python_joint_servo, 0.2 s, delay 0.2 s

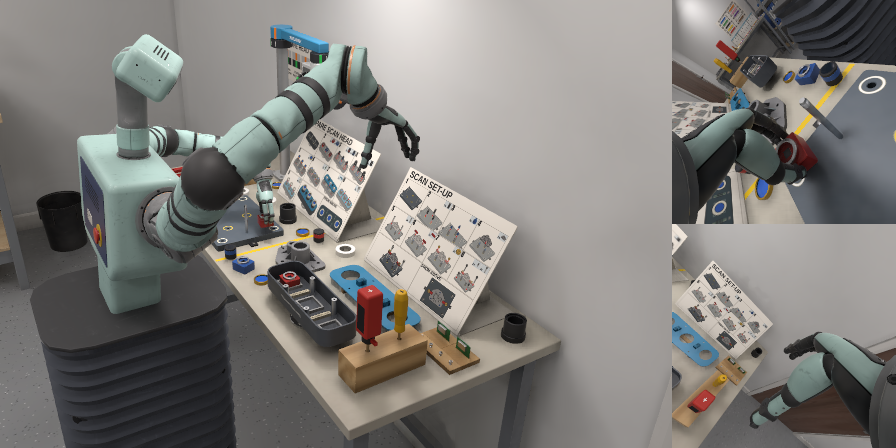R joints 30 129 2 97 150 -89 42, 391 -403 1323, 0 1 -100, 100 0 0, 81, tips 13 -10 103, 18 89 104, 3 90 105. L joints 46 66 -49 78 141 -88 -64, 463 330 865, 0 0 -100, 14 99 0, 36, tips 13 -13 105, 17 -61 105, 4 -62 105. Torso joints 271. Base. Camera -239 -1297 1746, 45 77 -46, 87 -50 1
right.servo_j([0.529, 2.257, 0.042, 1.693, 2.614, -1.547, 0.739])
right.gripper.move(0.081)
right.move_thumb(0.013, -0.010, 0.103)
right.move_index(0.018, 0.089, 0.104)
right.move_middle(0.003, 0.090, 0.105)
left.servo_j([0.800, 1.157, -0.856, 1.356, 2.461, -1.542, -1.110])
left.gripper.move(0.036)
left.move_thumb(0.013, -0.013, 0.105)
left.move_index(0.017, -0.061, 0.105)
left.move_middle(0.004, -0.062, 0.105)
torso.move(0.271)
base.move(0.000, 0.000, 0.000)

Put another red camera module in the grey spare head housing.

right.servo_j([0.527, 2.256, 0.042, 1.693, 2.613, -1.546, 0.739])
left.servo_j([0.762, 1.391, -0.844, 1.679, 2.324, -1.138, -0.730])
left.gripper.move(0.022)
left.move_thumb(0.015, -0.040, 0.097)
left.move_index(0.017, -0.043, 0.100)
left.move_middle(0.004, -0.051, 0.102)
